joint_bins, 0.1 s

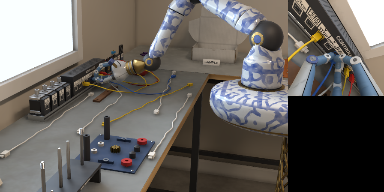R joints 32 60 22 104 -18 -48 53, 725 -101 58, 95 3 -32, 15 -91 38, 3, tips 0 -13 145, 2 0 139, -8 11 145. Torso joints 583. Base. Camera 69 1492 527, 26 -92 -31, -96 -27 2

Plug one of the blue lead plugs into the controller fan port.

134 132 133 125 120 131 139 0 128 128 128 128 128 128 128 128 128 128 128 128 128
